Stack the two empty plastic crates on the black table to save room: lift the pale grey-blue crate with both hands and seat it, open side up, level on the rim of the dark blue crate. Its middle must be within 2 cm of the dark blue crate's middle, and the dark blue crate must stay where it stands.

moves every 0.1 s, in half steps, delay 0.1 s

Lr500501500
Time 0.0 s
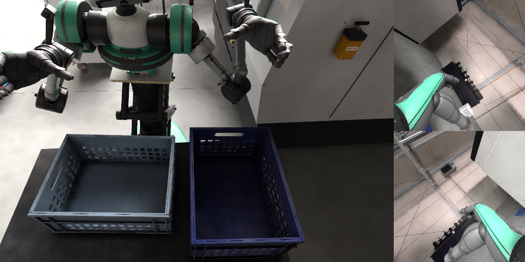C550 R430566335569489428430463439096t515488623i521606624m504606625r487607622l472604602e371649412 L534560362453492412412505547096t515512623i521394624m504394625r487393622l472396602e547648433

R501504502498496501500t500506501i500494501m500494500r500494500l500496502 L491502496506496500500t500494501i500506501m500506500r500506500l500504502
R503510503495490503500t500511501i500489501m500488500r500488500l500491504 L479508486514490495500t500489501i500511501m500512500r500512500l500509504
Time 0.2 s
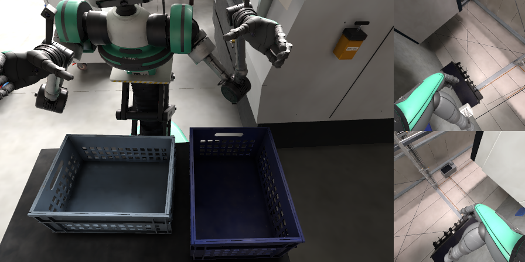C550 R430566335569489428430463439096t515488623i521606624m504606625r487607622l472604602e371649412 L534560362453492412412505547096t515512623i521394624m504394625r487393622l472396602e547648433

R502518507490482506500t500511501i500488501m500488500r500488500 L459516475527484493500t500489501i500512501m500512500r500512500
R505526512485474510500t500512500i500488500m500488500r500488500 L442524462538478489500t500488500i500512500m500512500r500512500
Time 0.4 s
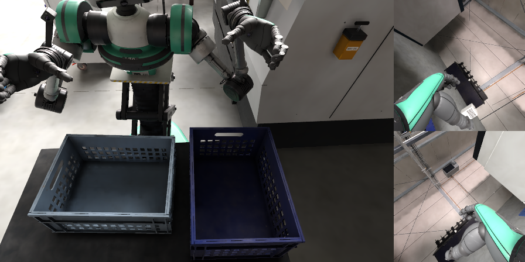C550 R431567336572489432434460436087t515496624i521597626m504598625r488598622l472598605e369650413 L531561360457499410410503543086t515504624i521403626m504402625r487402622l472402605e548646433

R507534514481468516500t500512500i500489500m500488500r500488500l501495503 L431532455547476487500t500488500i500511500m500512500r500512500l501505503
R510538517482464520500t500502500i500501500m500499500r500494500l501494503 L426538450554476485500t500498500i500499500m500501500r500505500l501506503
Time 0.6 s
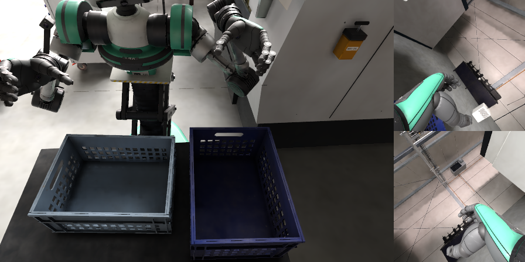C550 R432571337579488440442454433073t515502624i521590626m504591625r488591622l472596606e364652416 L525565355466515407406501535073t515498624i521410626m504409625r488409622l472404606e551637430

R510538517484468521500t500513500i500494500m500496500r500494500l501490503 L428538452551482487500t500487500i500506500m500504500r500506500l501510503
R508532517487476519500t500503500i500497500m500497500r500498500l500493501 L432530461542490488500t500497500i500503500m500503500r500502500l500507501e467424446
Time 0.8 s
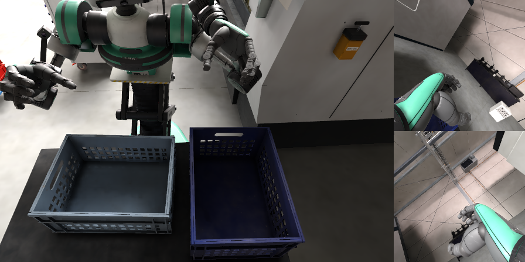C550 R433575340587491452455445429068t515506624i521589626m504589625r488586622l473592608e356651419 L518570350475534410404499527068t515494624i521411626m504412625r488413622l473408608e550626422

R508528517491480520500t500504500i500497500r500497500l500495500 L440528468538494489500t500496500i500503500r500504500l500505500e502398486
R511528520490480522500t500501500i500499500m500499500 L447532467538496489500t500499500i500501500m500501500r500502500e511382505
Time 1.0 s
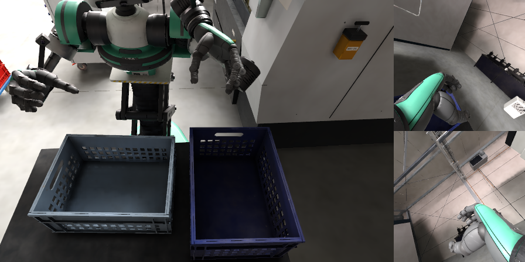C550 R434579341591495459465439429058t515512625i521584626m504586625r488584622l473585609e349649421 L511574346479548415403499523058t515488625i521416626m504415625r488416622l473415609e545619416

R511532521489480526500t501516498i500492499m500496499 L443538464540498490500t501484498i500508499m500504499e493384502
R514542524489480532500t500502500i500499500m500499500 L427548454546502489500t500498500i500501500m500501500e459400481
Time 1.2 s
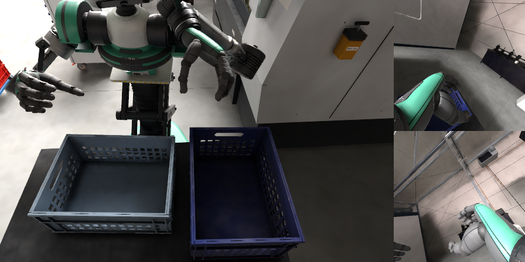C550 R436582344594502466475434429058t515512625i521584626m504585625r488583622l473585609e343644423 L506578343483560422402500521058t515488625i521416626m504415625r488417622l473415609e546606416

R515552529489480541500t501512498i500493499m500494499e460446510 L413558446553504487500t500488498i500507499m500506499e427416462
R516560533492482547500t499491500i500502500m500500501e437380519 L402568441554510485500t499509500i500498500m500500501e408428457
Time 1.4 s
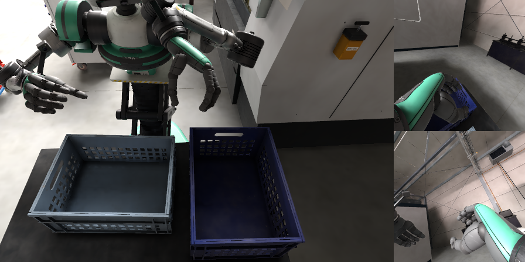C550 R437586346595509471485430430046t516520624i521580625m504583625r488583622l473585609e336637425 L500582339485570430402500521046t516480624i521420625m504417625r488417622l473415609e543595414

R523568545490482555500 L399572442550516484500e398434463
R514570547493490558500t499491501 L400572447545520485500t500509501e392444470
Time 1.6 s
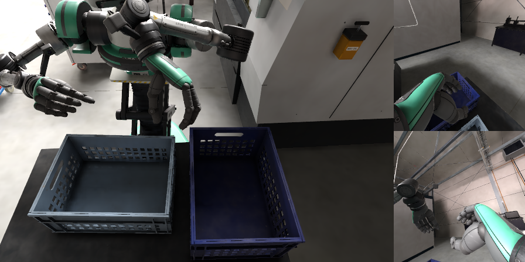C550 R440594350594527477505426433047t515518624i521580625m504581625r488583622l473585609e332629425 L487592332488586450403501525047t515482624i521420625m504419625r488417622l473415609e533587410

R517568546498498555500 L402574449541524484500m500499500e384468469
R521566545500504554500i500501500 L401576451536530483500i500499500e386498470
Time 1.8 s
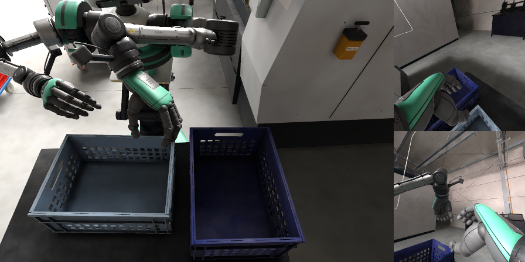C550 R441602355587545479521428434055t515512624i521581625m504582626r488583622l473585609e326613428 L477599327491594466405502531055t515488624i521419625m504418626r488417622l473415609e522581406

R522574543502510554500 L401584451529536483500
R526576544506516555500e523400500 L399588453523542483500
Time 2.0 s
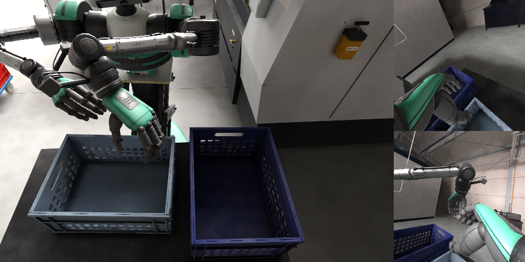C550 R442610360576560477533433434056t515512624i521582625m504582626r488583622l473585609e325602430 L468607322495598479409504542056t515488624i521418625m504417626r488417622l473415609e509580403

R527578546508522556500e538404487 L400592457518548486500
R525580546510530554500e558418470 L402594464511556489500
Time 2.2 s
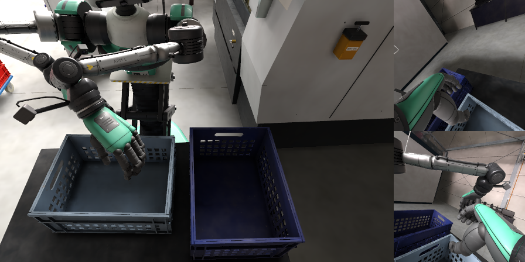C550 R444619364561575474541442429056t515512624i521582625m504583626r488583622l473585609e327592430 L457616317499599487417506555056t515488624i521418625m504417626r488417622l473415609e497584400

R525584546515538554500e581428451 L407598467504562493500
R526582544516546550500e609430438 L415598471496568501500
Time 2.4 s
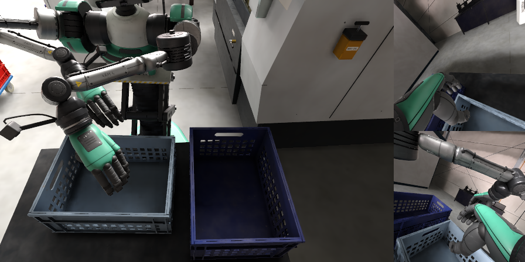C550 R446628369542586471542453422056t515512624i521582625m504583626r488583622l473585609e332584427 L448626314501600491430507571056t515488624i521418625m504417626r488417622l473415609e489588399

R525580540516550548500e637436435 L423594478489570510500
R522570535516548541500e641454444 L438582486485566519500
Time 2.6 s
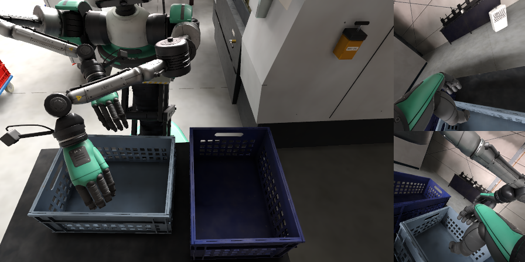C550 R447637373521593471535465413056t515512624i521582625m504583626r488583622l473585609e343576421 L439636310498599489449508586056t515488624i521418625m504417626r488417622l473415609e488593398

R518558527514544533500e628478455 L452570494485558525500
R513546520512538524500e606492468 L463554499487548527500
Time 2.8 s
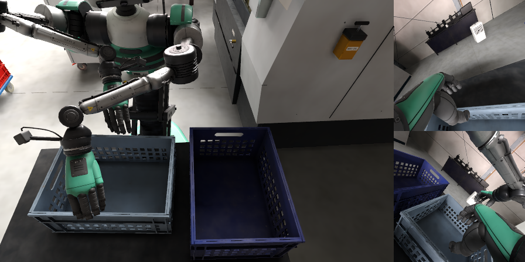C550 R448645377502597474524474406056t515512624i521582625m504583626r488583622l473585609e358571415 L434644309490598485469511595056t515488624i521418625m504417626r488417622l473415609e493597396

R510536515509532519500 L471542501487538526500
R507526512507524514500 L481532503490528522500
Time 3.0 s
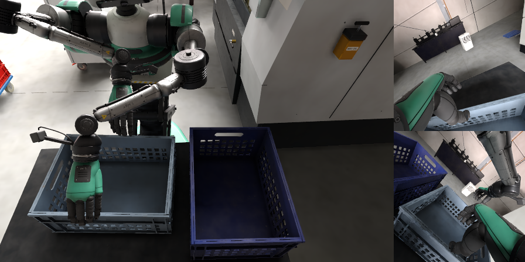C550 R448649379491597478512479403056t515512624i521582625m504583626r488583622l473585609e369570411 L430648308479596483483513598056t515488624i521418625m504417626r488417622l473415609e500601396

R504516509506516510500 L487522503493520519500
R503508505503508505500 L491512504497512512500
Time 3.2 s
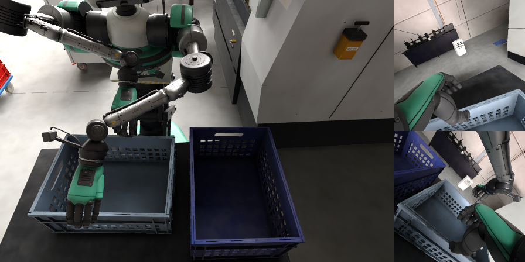C550 R449652380485597481505482402056t515512624i521582625m504583626r488583622l473585609e377571410 L428651308470594482491516598056t515488624i521418625m504417626r488417622l473415609e505605396

R501504502
R499500502500500500500
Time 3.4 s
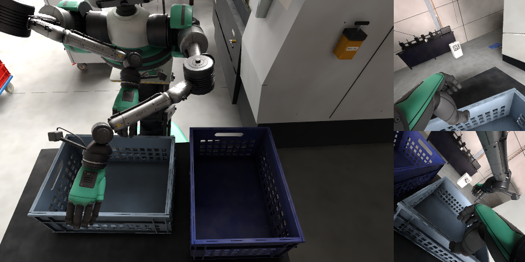C550 R449652380483597482503483402056t515512624i521582625m504583626r488583622l473585609e379571409 L427652308467593482494516598056t515488624i521418625m504417626r488417622l473415609e507607396

hold
R500500500 L500500500
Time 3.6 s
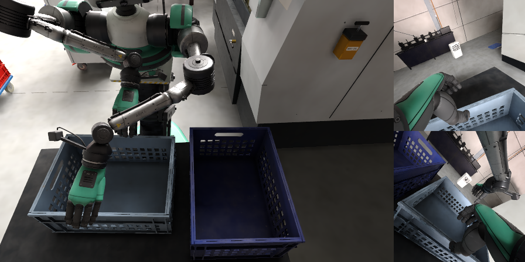C550 R449653380483597482503483402056t515512624i521582625m504583626r488583622l473585609e379571409 L427652308467593483494516598056t515488624i521418625m504417626r488417622l473415609e507607396

R501508498 L500508500
R497522497 L497522497
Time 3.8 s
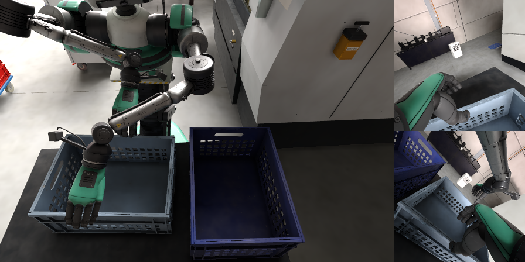C550 R449653380483597482503483402056t515512624i521582625m504583626r488583622l473585609e379571409 L427653308467593483494516598056t515488624i521418625m504417626r488417622l473415609e507607396

R495540497 L495540497
R497554495i500499500m500499499l500499500 L495554497t500499500i500501500m500501500l500501500
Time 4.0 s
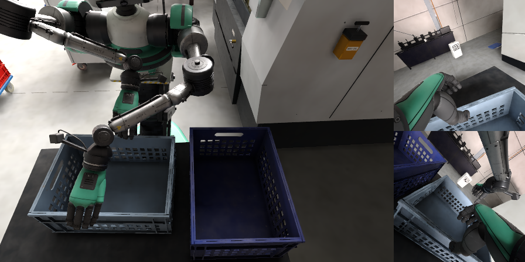C550 R448655380483597482503483402056t515512624i521582625m504583626r488583622l473585609e380572408 L427655308467593483494516598056t515488624i521418625m504417626r488417622l473415609e506608396

R497560497t500505500i500495500m500494499r500495500l500494500e508544477 L498560499t500495500i500505500m500505500r500505500l500506500
R498558499500502500500e505562472 L499558502499500502500
